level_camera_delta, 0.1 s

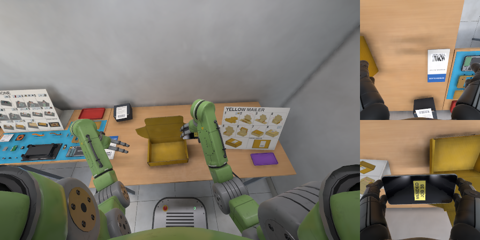R 89 645 366, 1 98 18, -100 2 -5, 126, tips 19 -81 142, 18 80 143, -18 80 143, -18 -81 143. L -400 730 302, 0 100 4, -100 0 0, 126, tips 19 101 127, 18 -102 129, -18 -101 129, -18 103 129. Base. Head 0 55. Camera 863, 0 82 57, 100 0 0

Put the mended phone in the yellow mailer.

R455528489495499501500t500515505i500477508m500477507r500526508 L500500500500500500500t500500500i500500500m500499499r500499500 B500500500
